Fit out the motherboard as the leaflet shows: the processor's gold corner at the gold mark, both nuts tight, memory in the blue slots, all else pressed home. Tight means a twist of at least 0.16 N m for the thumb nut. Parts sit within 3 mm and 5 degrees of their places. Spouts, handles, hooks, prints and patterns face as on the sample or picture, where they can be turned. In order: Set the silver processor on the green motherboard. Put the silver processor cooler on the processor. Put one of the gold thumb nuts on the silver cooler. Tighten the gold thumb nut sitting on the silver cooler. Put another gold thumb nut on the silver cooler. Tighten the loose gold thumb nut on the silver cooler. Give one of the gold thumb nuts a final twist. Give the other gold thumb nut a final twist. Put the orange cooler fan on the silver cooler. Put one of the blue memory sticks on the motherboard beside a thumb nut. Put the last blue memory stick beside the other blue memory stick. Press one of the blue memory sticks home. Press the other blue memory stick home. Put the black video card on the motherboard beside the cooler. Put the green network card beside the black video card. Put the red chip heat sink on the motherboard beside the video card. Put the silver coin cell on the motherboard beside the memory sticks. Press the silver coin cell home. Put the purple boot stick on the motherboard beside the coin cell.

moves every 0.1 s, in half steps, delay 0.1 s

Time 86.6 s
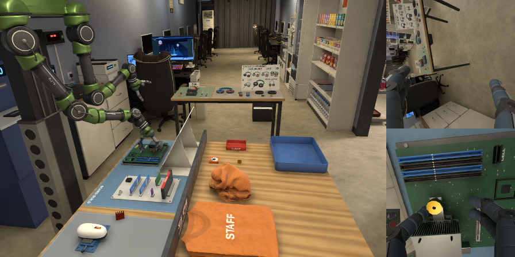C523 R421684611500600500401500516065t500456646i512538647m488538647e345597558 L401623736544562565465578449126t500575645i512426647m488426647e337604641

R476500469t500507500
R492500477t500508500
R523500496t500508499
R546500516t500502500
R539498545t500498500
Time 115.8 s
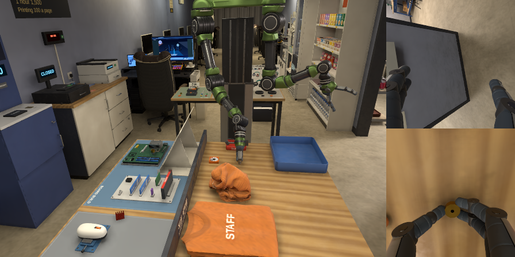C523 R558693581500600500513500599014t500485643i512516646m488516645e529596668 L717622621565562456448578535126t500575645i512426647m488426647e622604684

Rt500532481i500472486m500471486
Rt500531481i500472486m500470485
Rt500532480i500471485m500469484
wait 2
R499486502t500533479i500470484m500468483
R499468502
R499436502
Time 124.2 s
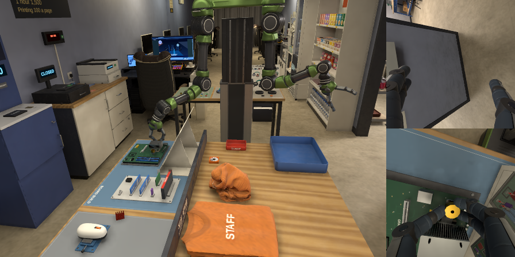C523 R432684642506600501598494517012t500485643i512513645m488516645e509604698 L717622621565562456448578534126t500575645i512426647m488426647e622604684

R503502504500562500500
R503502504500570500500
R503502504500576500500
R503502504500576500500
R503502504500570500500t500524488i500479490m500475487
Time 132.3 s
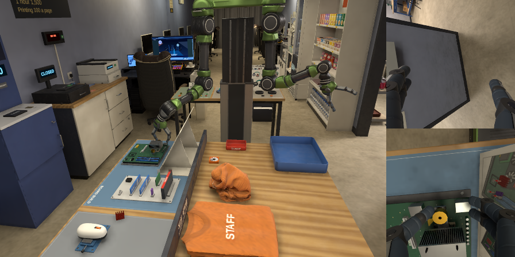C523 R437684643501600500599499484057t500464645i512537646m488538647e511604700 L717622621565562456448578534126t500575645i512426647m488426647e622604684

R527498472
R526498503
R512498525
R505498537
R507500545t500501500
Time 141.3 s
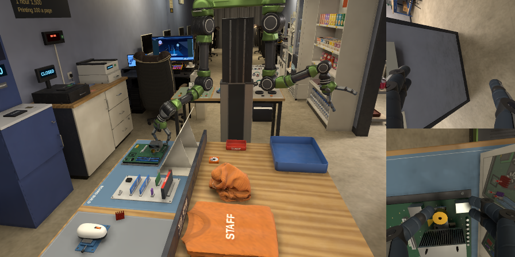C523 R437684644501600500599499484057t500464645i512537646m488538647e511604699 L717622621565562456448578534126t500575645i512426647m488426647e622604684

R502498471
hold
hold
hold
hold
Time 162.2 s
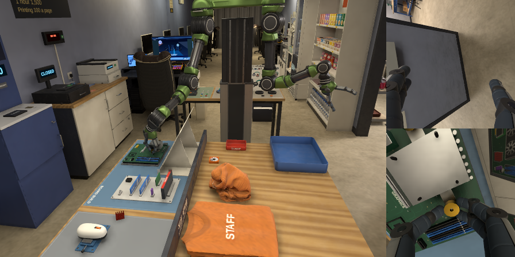C523 R426684609501600500589500454018t500482644i512518646m488516646e487592664 L717622621565562456448578534126t500575645i512426647m488426647e622604684

R502498501497394501500
R500498500497390501500t500496502i500497501m500502501
R499498502499418502500i500496501
R497498501499452502500i500495500
R499498502t500508497i500494497m500494498
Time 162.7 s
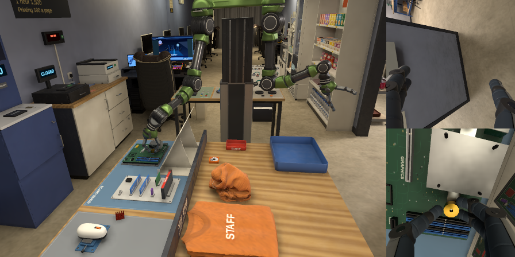C523 R427684609501600501599499516023t500478646i512517647m488518647e493598675 L717622621565562456448578534126t500575645i512426647m488426647e622604684

R499498502499500502500t500526488i500481491m500480492
R499498502499528502500t500538476i500469483m500469484
R499498502499554502500t500536476i500468482m500469483
R499496502500576500500t500530482i500473486m500473486
R500496500499586502500t500529484i500474487m500473487
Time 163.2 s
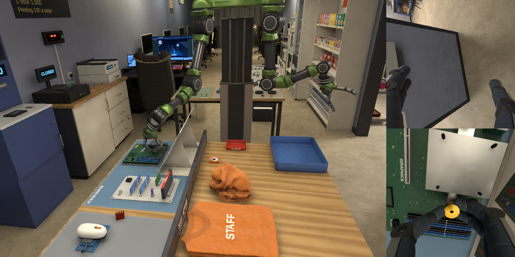C523 R426685609501600501600499504013t500484642i512514645m488515645e493598675 L717622621565562456449578534126t500575645i512426647m488426647e622604684

R502496501499592502500t500532480i500471485m500470484
R500496500501588503500t500536476i500468482m500467481
R499496502501566503500
Rt500535477
Rm500468482
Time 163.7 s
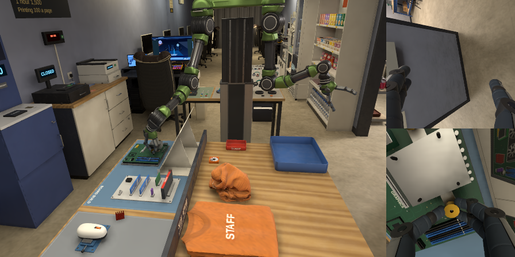C523 R426685609500600500587500451013t500484642i512514645m488513645e487593665 L717622621565562456449578534126t500575645i512426647m488426647e622604684

hold
hold
R501496503500502500500
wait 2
R501496503500500500500t500520491i500482493m500484493
R501496503500496500500t500499500i500499500m500499500
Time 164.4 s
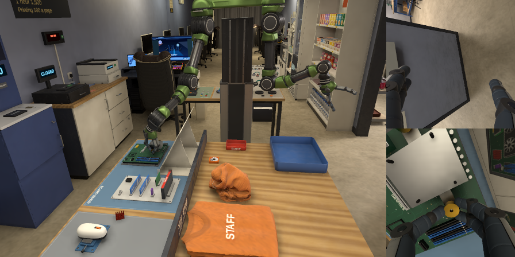C523 R426685609500600500586500448012t500484643i512514645m488512645e487592664 L717622621565562456448578534126t500575645i512426647m488426647e622604684

R501496503500492500500t500499500i500501500m500501500
R501496503500482500500t500498500i500502500m500502500
R501498503500450500500i500501499
R501498503500418500500
R502500501499394502500
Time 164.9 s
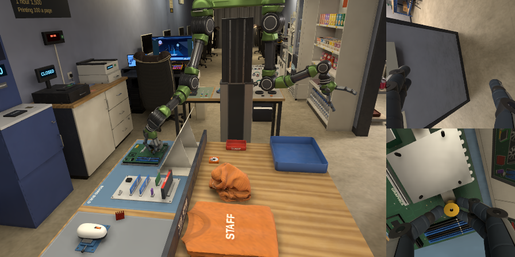C523 R426684609501600501593499463019t500481643i512518646m488516646e488593666 L717622621565562456448578535126t500575645i512426647m488426647e622604684

R502498501499392502500t500502500i500495499m500497499
R499498502499418502500t500520492i500482494m500483494
R499498502499450502500t500534480i500471486m500472486
R499498502497480501500t500537475i500469483m500469482
R499498502497500501500i500468483m500468483
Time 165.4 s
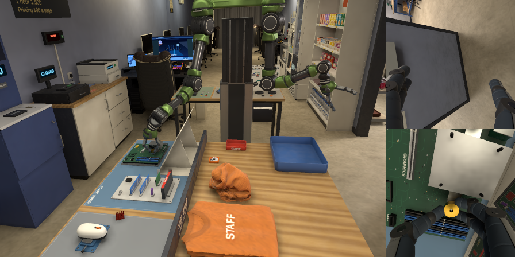C523 R427685609500600501598499520014t500484642i512515645m488514645e493598676 L717622621565562456448578534126t500575645i512426647m488426647e622604684

R499496502497528501500t500536477
R501496503499554502500t500535477m500468482
R501496503500574500500
R501498503502584501500
R500496504502590501500
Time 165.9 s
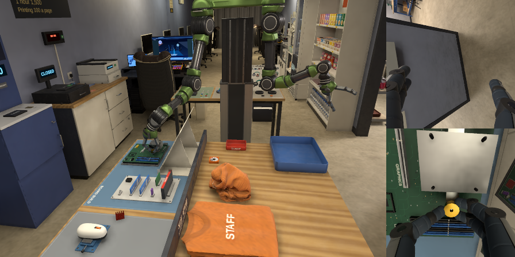C523 R427685609501600500600499492012t500484642i512514645m488512645e492597673 L717622621565562456448578535126t500575645i512426647m488426647e622604684

R500496504501588503500
R500496504501564503500
hold
R501496503
hold
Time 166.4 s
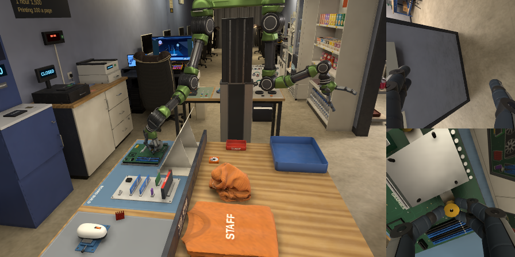C523 R426685609500600500586500449012t500484642i512515645m488512645e487592664 L717622621565562456448578535126t500575645i512426647m488426647e622604684

R501496503500504500500
hold
hold
R501496503501500503500t500519491i500483493m500484493
R501496503499498502500t500499500i500499500m500499500
R501498503499492502500t500499500i500501500m500501500
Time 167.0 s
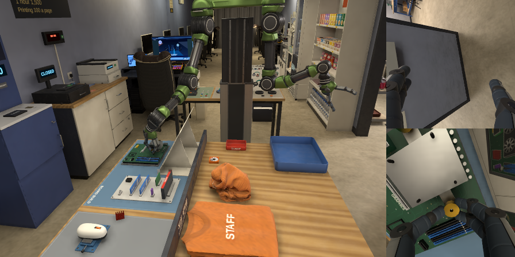C523 R426685609501600500586500449013t500484642i512515645m488512645e487592664 L717622621565562456449578534126t500575645i512426647m488426647e622604684

R501498503500482500500t500499500i500501500m500501500
R501500503500450500500
R502500501500418500500
R502500501500394500500i500499499m500500499
R501498503499390502500t500501501i500496499m500496499
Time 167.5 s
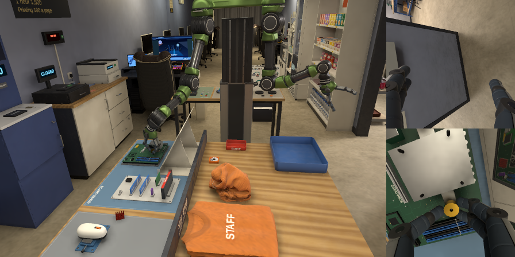C523 R427685609501600500595499469018t500481643i512518646m488515646e489595668 L717622621565562456448578535126t500575645i512426647m488426647e622604684

R499496502499418502500t500519492i500482493m500483493
R499496502499450502500t500533481i500471486m500472486
R499498502499480502500t500536476i500469483m500470483
R498496504499498502500t500536476i500468483m500470484
R500496504499526502500m500471484
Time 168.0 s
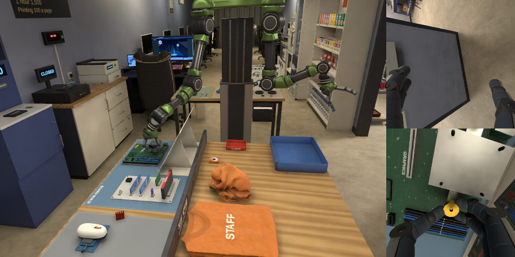C523 R427685608500600501598499520013t500484642i512515645m488511644e493598676 L717622621565562456448578535126t500575645i512426647m488426647e622604684

R500496504500554500500t500535477
R500496504500576500500
R500496504500586500500
R500496504501590503500
R502496505501588503500
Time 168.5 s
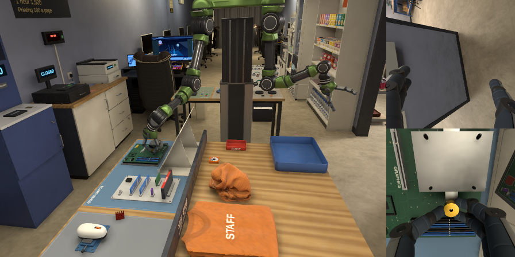C523 R427685609501600500599499486012t500484642i512515645m488511645e491596671 L717622621565562456449578534126t500575645i512426647m488426647e622604684

R502496505501566503500
hold
hold
hold
hold
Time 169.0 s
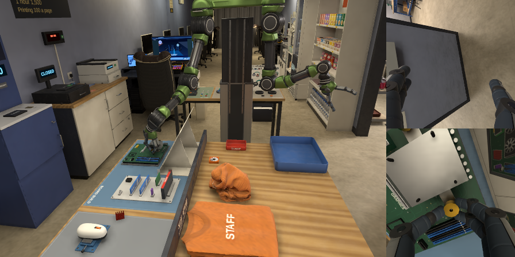C523 R426685609500600500586500449012t500484642i512515645m488511645e487592664 L717622621565562456449578535126t500575645i512426647m488426647e622604684

hold
R503496504500498500500t500520491i500483493m500484493
R503496504500494500500t500499500i500499500m500499500
R501496503500488500500t500499500i500501500m500501500
R501498503502484501500t500499500i500502500m500501500
R501498503502482501500
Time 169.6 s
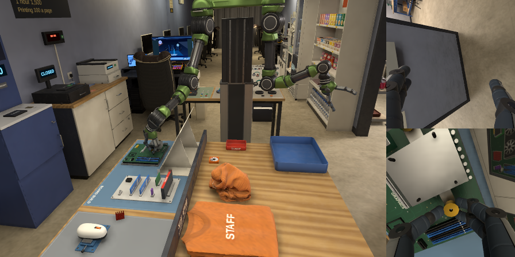C523 R427684609501600500587500451017t500481643i512516646m488513646e487592665 L717622621565562456448578534126t500575645i512426647m488426647e622604684

R501496503500482500500m500500499
R501486503500486500500t500500499
R500470504t500498499i500501499m500501499
R502442508500492500500
R503424515500492500500t500499500i500501499
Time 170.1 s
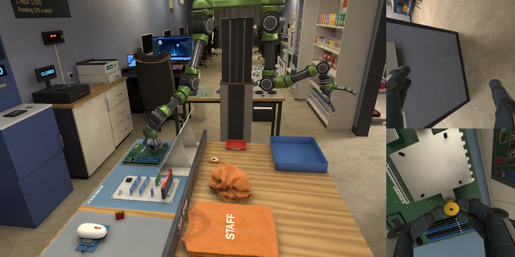C523 R426683609500600501592500460020t500481642i512518646m488516645e489594667 L717622621565562456449578535126t500575645i512426647m488426647e622604684

R508426536498480499500t500500501i500503500m500506500
R511442559500468500500t500498502i500504501m500507501
R514460578500458500500t500497503m500507502
R514470586500454500500t500497502i500503501
R515476588500452500500t500498502i500502501
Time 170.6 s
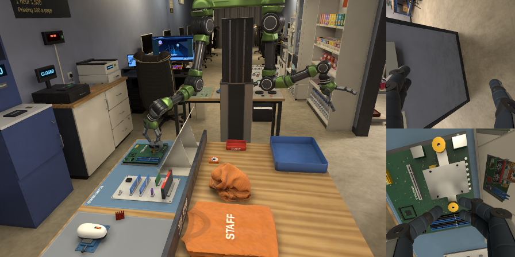C523 R428670616500600500597500475027t500478644i512522646m488521646e496600680 L717622621565562456448578534126t500575645i512426647m488426647e622604684

R515480588499452502500t500498501m500501500
R515492588499452502500
R514506586500454500500
R512536573500462500500
R508558557500470500500
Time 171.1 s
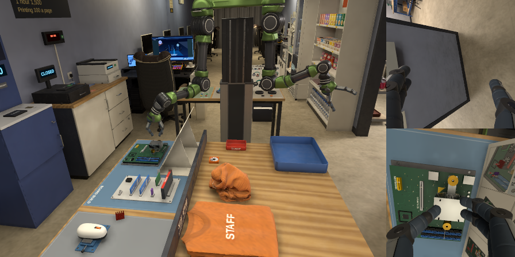C523 R431668634500600500600500508032t500475646i512524647m488523646e508604697 L717622621565562456448578534126t500575645i512426647m488426647e622604684

R506564535
R503554520500490500500
R501532507
R501516503
hold
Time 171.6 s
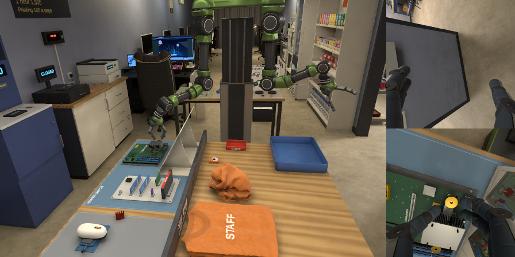C523 R432678641500600501598500522032t500475646i512524647m488524646e512604701 L717622621565562456448578534126t500575645i512426647m488426647e622604684

hold
hold
R498510504498502499500
R498520504497504501500
R498530504
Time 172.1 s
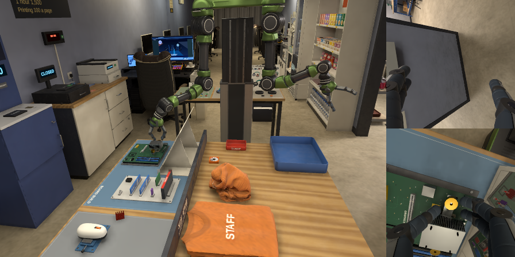C523 R432680641500600500598500521032t500475646i512524647m488524646e512604701 L717622621565562456448578534126t500575645i512426647m488426647e622604684

R501532503t500504500i500496500m500496500
R501522503500500500500t500508500i500493500m500493500
R501512503t500512497i500491498m500491498
Rt500503500i500497500m500498500
R501502503500506500500i500501500m500496500
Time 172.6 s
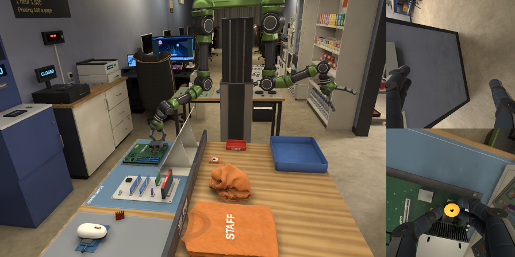C523 R432684641500600500598500520018t500483645i512518646m488517646e511604700 L717622621565562456448578535126t500575645i512426647m488426647e622604684

R501500503500528500500t500515494i500488496m500489496
R501500503500554500500t500531482i500475489m500476489
R501500503500576500500t500534479i500473487m500474487
R501498503502586501500t500529483i500478490m500478490
R503498504502590501500t500531481i500475488m500477489
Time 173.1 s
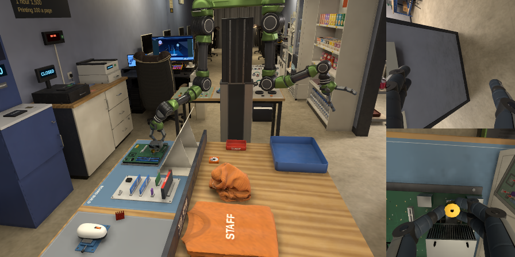C523 R432685641501600500600499492013t500485644i512516645m488514645e509604698 L717622621565562456449578535126t500575645i512426647m488426647e622604684

R503498504501588503500t500534478i500472486m500474487
R503498504501566503500t500535477i500471485m500473486
hold
hold
hold
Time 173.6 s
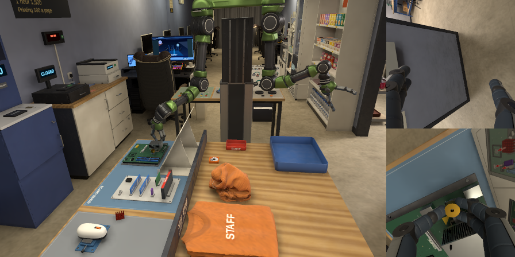C523 R432685642499600500586501449013t500485643i512516645m488514645e504603693 L717622621565562456449578534126t500575645i512426647m488426647e622604684

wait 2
R503498504500500500500t500519491i500485494m500486494
R504498502500498500500t500501500i500499500m500499500
R502498501500492500500t500499500i500501500m500501500
R502498501500482500500t500498500i500502500m500502500
R501498503498450499500t500498500i500502500m500502500
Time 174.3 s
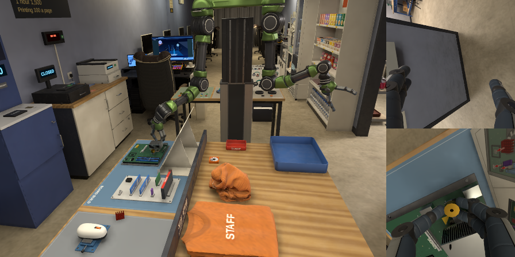C523 R432684642499600500587501450017t500482644i512517646m488516645e504603692 L717622621565562456448578534126t500575645i512426647m488426647e622604684

R501500503498418499500i500502500
R501498503500394500500t500500499m500501500
R500498500499392502500t500498501i500497501m500498501
R498496499499418502500t500497501
R497498501499452502500i500496500m500497501
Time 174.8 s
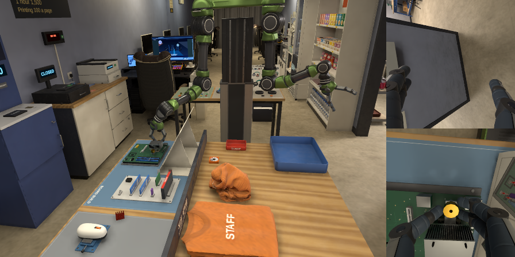C523 R432685642501600500600499506021t500479645i512518647m488517646e510604698 L717622621565562456448578534126t500575645i512426647m488426647e622604684

Rt500507498i500494498m500495498
R499500502499500502500t500525489i500481492m500481492
R499500502499528502500t500537477i500470484m500470484
R498498504500554500500t500537474i500467481m500467481
R500498504500576500500t500536476i500467481
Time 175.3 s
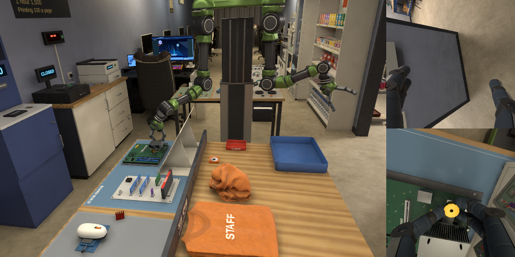C523 R432685641500600500599500513013t500484643i512515646m488513645e511604700 L717622621565562456448578535126t500575645i512426647m488426647e622604684

R500496504500586500500m500469483
R502496505499592502500i500466481m500469482
R502496505501588503500
R502496505501566503500
hold
